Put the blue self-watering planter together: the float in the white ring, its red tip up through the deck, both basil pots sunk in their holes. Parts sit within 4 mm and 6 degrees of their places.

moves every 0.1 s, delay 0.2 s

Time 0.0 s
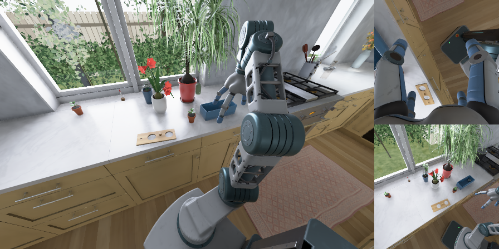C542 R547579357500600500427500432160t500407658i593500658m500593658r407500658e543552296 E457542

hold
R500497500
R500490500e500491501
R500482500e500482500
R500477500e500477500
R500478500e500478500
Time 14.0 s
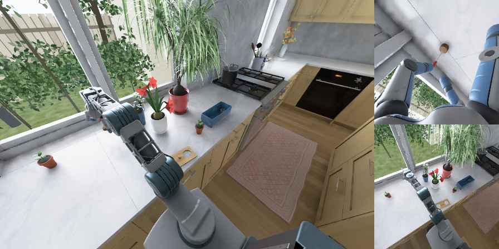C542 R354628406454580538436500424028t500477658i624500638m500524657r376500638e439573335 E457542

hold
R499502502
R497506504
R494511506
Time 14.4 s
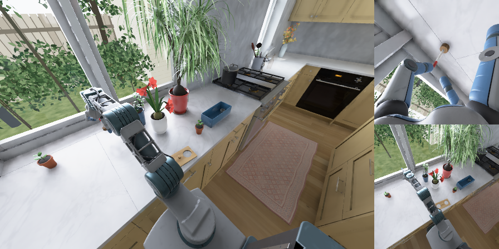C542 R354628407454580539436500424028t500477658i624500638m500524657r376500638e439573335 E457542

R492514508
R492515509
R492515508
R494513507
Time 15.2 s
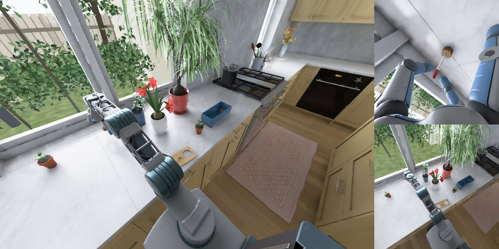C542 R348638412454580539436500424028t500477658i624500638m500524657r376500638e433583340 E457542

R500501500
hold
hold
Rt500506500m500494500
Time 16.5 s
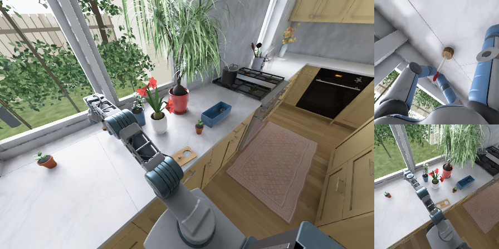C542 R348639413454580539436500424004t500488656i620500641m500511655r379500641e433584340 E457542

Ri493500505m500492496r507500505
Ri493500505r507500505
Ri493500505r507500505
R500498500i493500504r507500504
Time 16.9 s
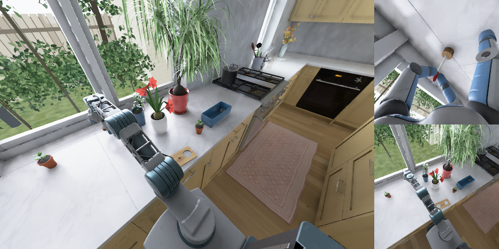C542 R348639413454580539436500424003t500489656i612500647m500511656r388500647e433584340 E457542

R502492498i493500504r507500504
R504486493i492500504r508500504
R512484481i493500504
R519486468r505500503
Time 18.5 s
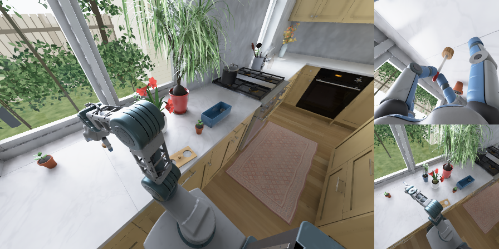C542 R381625359452579538438500421003t500489656i598500656m500511656r402500656e474552299 E457542

R520495468
R516496474499499499500
R511498481
R507499487
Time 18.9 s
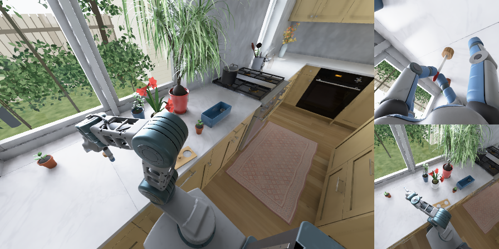C542 R391623343452579537439500421003t500489656i598500656m500511656r402500656e487554291 E457542

R503499493
R501499497
hold
hold
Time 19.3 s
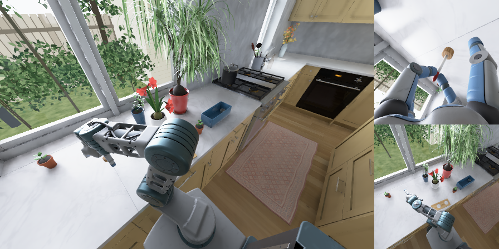C542 R393622338452580536440500420003t500489656i598500656m500511656r402500656e490555290 E457542

hold
B496500494
B489500482
B481501468
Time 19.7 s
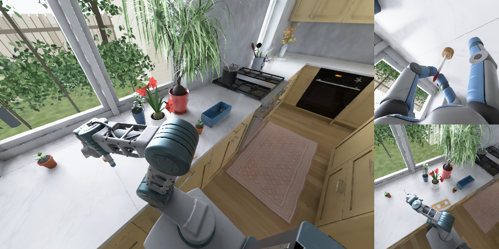C542 R393622338452580536440500420003t500489656i598500656m500511656r402500656e491555289 E457542

R502499501 B474501456
B468502447
B462502439
B458503433
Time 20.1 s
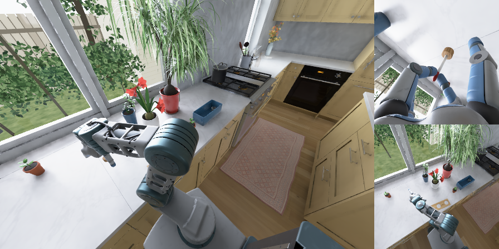C542 R393622339452580536440500420003t500489656i598500656m500511656r402500656e492555289 E457542

B455503428
R501500500 B454503426
R501500500 B453503426
R500500500 B454503427
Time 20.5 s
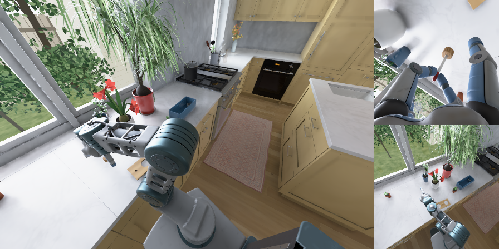C542 R394622339452580536440500420003t500489656i598500656m500511656r402500656e493555288 E457542

B457503430
B461503437
B465502446
B471502457
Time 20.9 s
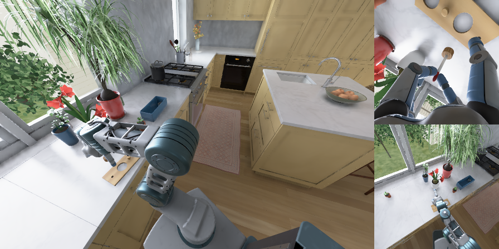C542 R394622339452580536440500420003t500489656i598500656m500511656r402500656e492555289 E457542

R499500499 B478501467
B486501478
B494501490
R499500499 B504501492
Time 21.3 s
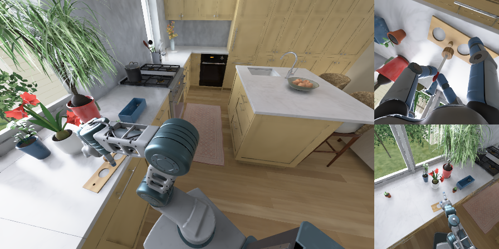C542 R393622339452580536440500420003t500489656i598500656m500511656r402500656e490555289 E457542

B516500483
R499501502 B528500465
B539499450
B549498439
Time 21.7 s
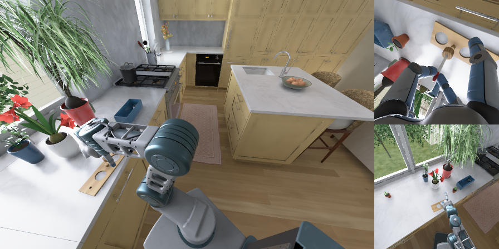C542 R393622339452580536440500420003t500489656i598500656m500511656r402500656e489555292 E457542

B556497431
R500501502i499500500m500491495 B559496426
B560496425
B559496429
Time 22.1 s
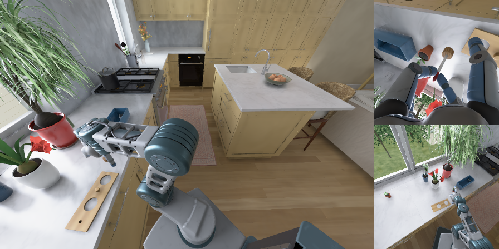C542 R394622339452580536440500420003t500489656i598500656m500511656r402500656e489555293 E457542

B555496435
B548497443
B539498455
B528498469
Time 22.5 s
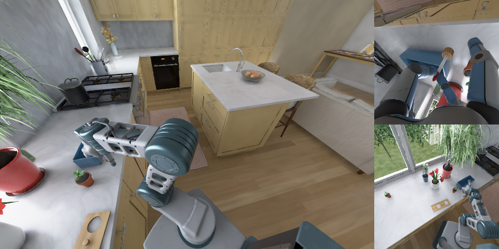C542 R394623339452580536440500420003t500489656i597500656m500511655r402500656e490555292 E457542

R500499498 B515499483
R500498497
hold
hold
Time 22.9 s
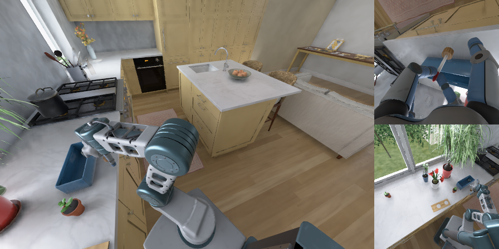C542 R394623339452580536440500420003t500489656i597500656m500511655r402500656e490555289 E457542

hold
hold
hold
B500500500 E507500
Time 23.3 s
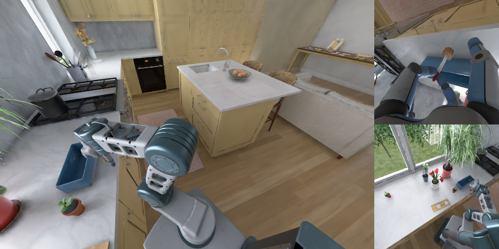C542 R393622338452580536440500420003t500489656i597500656m500511655r402500656e490555289 E457542

E527501
E556501
E589502
E617503
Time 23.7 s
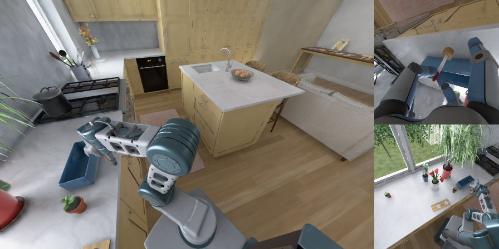C542 R400622345454580539435500424003t500489656i597500656m500511655r402500656e494555290 E460542

E637503
E648504
E647503
E636503
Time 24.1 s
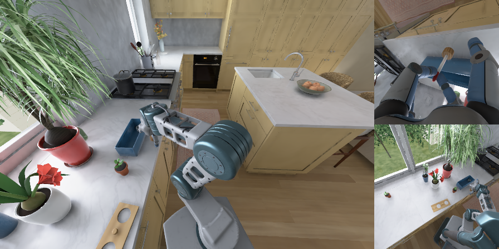C543 R471622377479580556406500466003t500489656i597500656m500511655r402500656e526555283 E490543

E614503
E585502
E550501
hold
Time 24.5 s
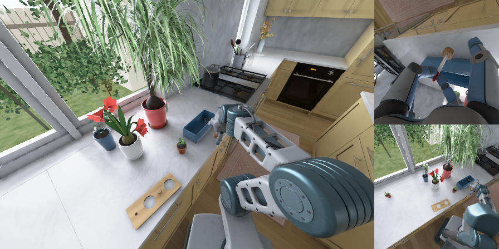C543 R557622367513580559403500522003t500489656i597500656m500511655r402500656e552555259 E523543

hold
hold
hold
hold
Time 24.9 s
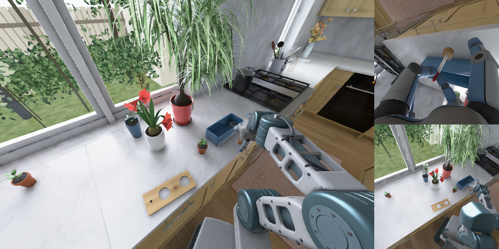C543 R574622359520580557406500534003t500489656i597500656m500511655r402500656e556555252 E530543

hold
R501497507500498500500
R502494515500495500500
R504490526500491500500
R505488535500488500500
R506488543500485500500
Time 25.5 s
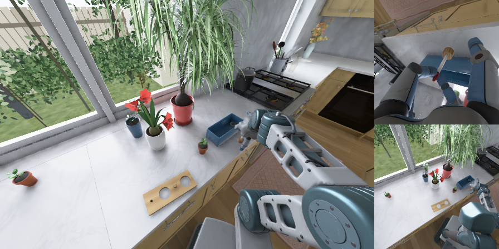C543 R575620363518580557404500530003t500489656i597500656m500511655r402500656e558553257 E530543

R507490549500483500500
R508492551501483500500
R508496551501483500500
R506499547501484500500
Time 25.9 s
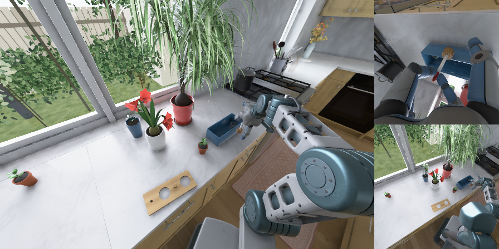C543 R577615382505581559400501508003t500489656i597500656m500511655r402500656e564551276 E530543

R506501542501486500500
R505502534502489500500
R504503527502491500500
R503502520501493500500
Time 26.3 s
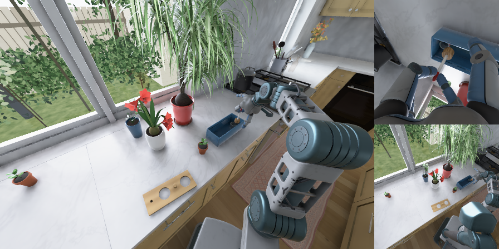C543 R579615401493581558401501486003t500489656i597500656m500511655r402500656e572556294 E530543

R502502514501496500500
R501501507501498501500
hold
hold
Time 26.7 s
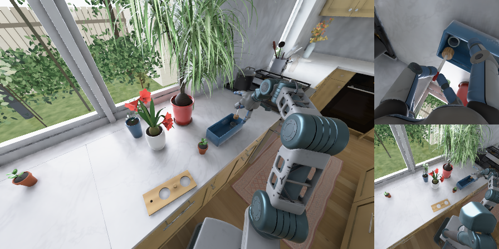C543 R580616408488580558403501478003t500489656i597500656m500511655r402500656e575560301 E530543

hold
R500504500
R500510499
R500517498
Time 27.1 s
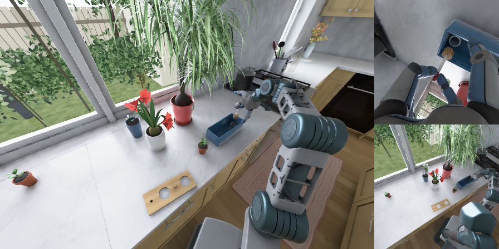C543 R580616409487580558403501477003t500489656i597500656m500511655r402500656e576560301 E530543

R500520498
R501520499501500500500
R501517499
R500513499
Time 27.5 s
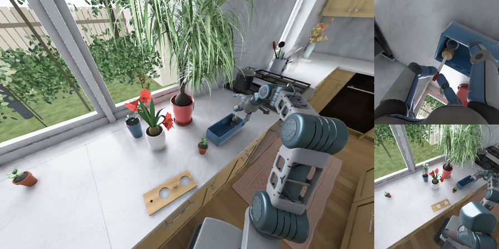C543 R580624408487580559403500477003t500489656i597500656m500511655r402500656e576560301 E530543

R500508500
R500504500
hold
hold
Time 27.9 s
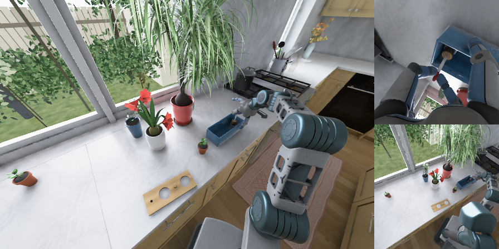C543 R580629408487580559403501477003t500489656i597500656m500511655r402500656e576561301 E530543

hold
R500500500
R499502500
R499505500
R499506500
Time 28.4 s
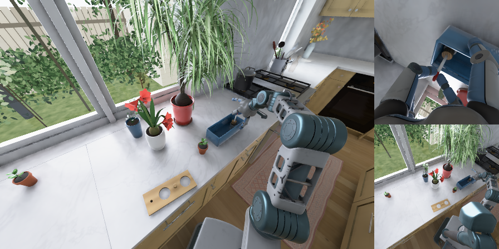C543 R580629408487580559403501477003t500489656i597500656m500511655r402500656e576561301 E530543

R500506500
R500506500
R500506500
R500506500
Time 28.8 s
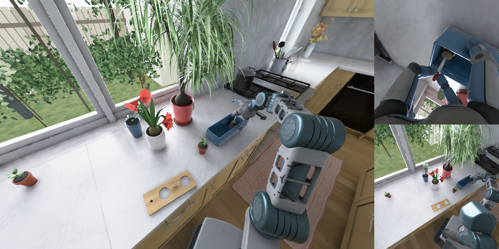C543 R580632408487580559403501477003t500489656i597500656m500511655r402500656e576561302 E530543

R500505500
R501505500
R501506499
R500506499
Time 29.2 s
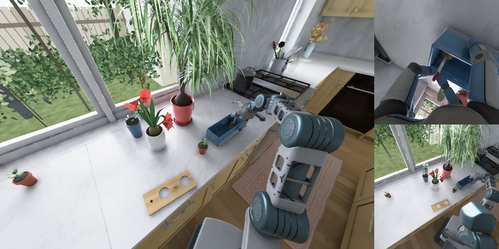C543 R580634408487580559403501477003t500489656i597500656m500511655r402500656e576561302 E530543

R500506500
hold
R500501500
hold
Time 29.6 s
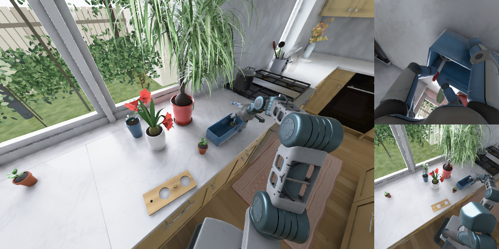C543 R580636408487580559403501477003t500489656i597500656m500511655r402500656e576562303 E530543

hold
Rt500504498m500492496
R500497500499500500500t500502499m500497498
R500490500499501500500t500499500m500501500
R500482500499503501500t500497500m500503500
R497475496497506502500t500495500m500504500
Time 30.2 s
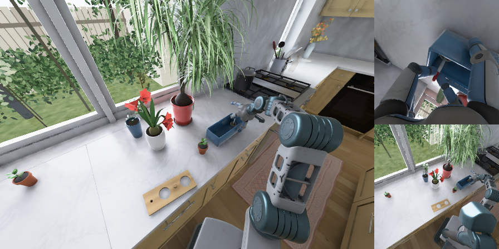C543 R580635408487580559403500478004t500488656i597500656m500512656r402500656e576561303 E530543

R493473491495509504500t500485501i511500494m500515501r489500494
R487477483494514506500i518500490r484500490
R484482476493520507500i518500489m500510501r483500490
R482486472493522509500i516500489r484500489
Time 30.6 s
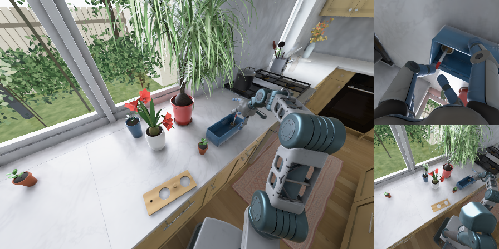C543 R578625405490582556401495488025t500477657i602500653m500521656r397500653e572558298 E530543

R482489472494523510500i511500491m500502501r489500491
R483493473495523511500i507500494r493500494
R482495473496523511500
R480497472497522511500i502500498r498500498
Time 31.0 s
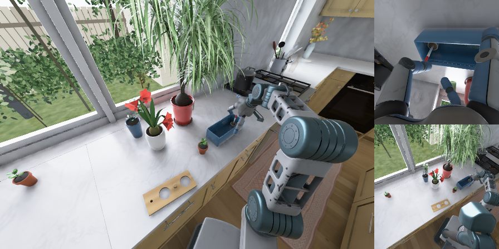C543 R571620394495586551404482522037t500472657i621500641m500528657r379500641e565554288 E530543

R479499472497522512500
R478500471498522513500
R476500471498522513500
R475500471498522513500
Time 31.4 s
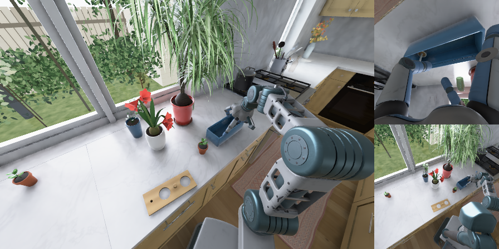C543 R563619382497587549421468552037t500472657i624500639m500528658r376500639e560551277 E530543

R474501471498521514500
R474501470497521514500
R474501470497521513500
R473501470497521513500
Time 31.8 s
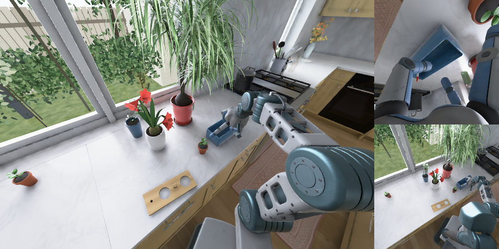C543 R552619369496587549450456574037t500472657i624500638m500528658r376500638e556552264 E530543

R473502471497521514500
R474503471496521514500e492507476
R474504471496521514500
R474505473496521514500
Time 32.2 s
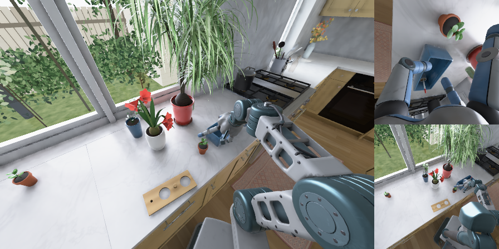C543 R541620357494588548485452586037t500472657i624500638m500528658r376500638e553554253 E530543

R476506474495521514500
R476508475495521514500
R475509476494521514500
R474510477493521513500
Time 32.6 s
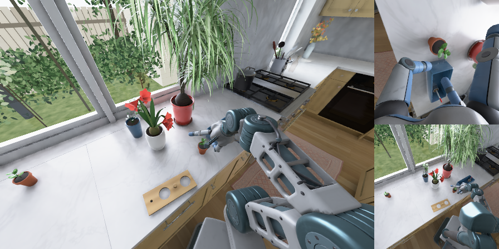C543 R530622345490589545523458588037t500472657i624500638m500528658r376500638e551558244 E530543

R474511478492520513500
R472511478491520512500
R471510477489520511500
R469509477487520508500
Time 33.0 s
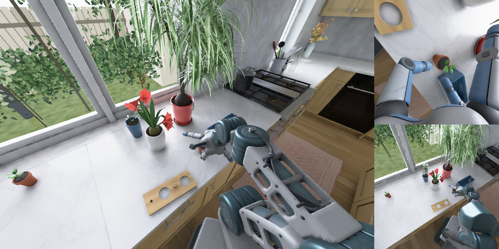C543 R518626335486591540555474579037t500472657i624500638m500528658r376500638e550560241 E530543

R468508477485520506500
R467508477484519503500
R467508476483519501500
R467509476482518499500
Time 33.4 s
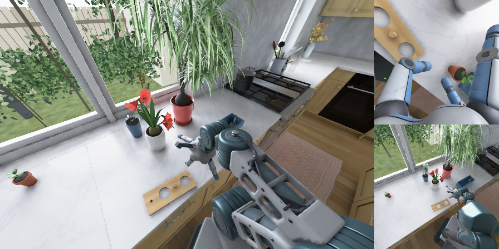C543 R505630325486596526579494561037t500472657i624500638m500528658r376500638e545558245 E530543

R469510477482518497500
R472512479483516495500
R475513482485514494500
R480514485487512494500
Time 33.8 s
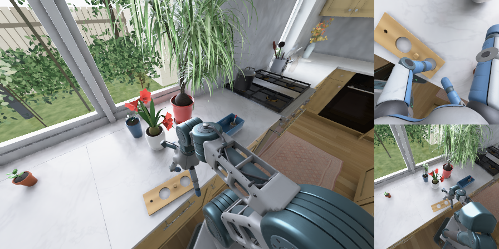C543 R492634314494600504593504538037t500472657i624500638m500528658r376500638e534553255 E530543

R485515488489510494500
R490513492491507496500
R493510495494504497500
R497506497497502499500
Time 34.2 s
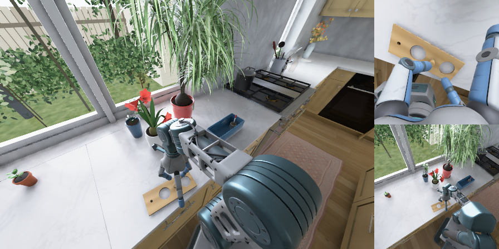C543 R484640308502599486598501521037t500472657i624500638m500528658r376500638e523551265 E530543

hold
hold
hold
R500504499
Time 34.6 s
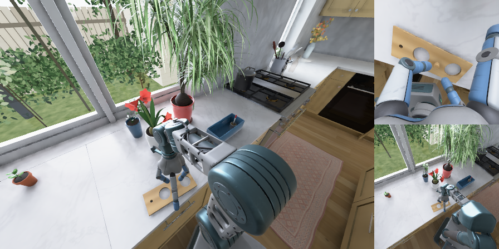C543 R483643307504598481598500518037t500472657i624500638m500528658r376500638e521551266 E530543

R501509498
R501515497
R501519496
R501519496
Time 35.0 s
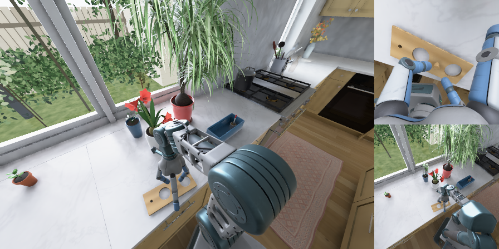C543 R483645306503598481598500518037t500472657i624500638m500528658r376500638e521551267 E530543

R501516497
R501512498
R500508498
hold
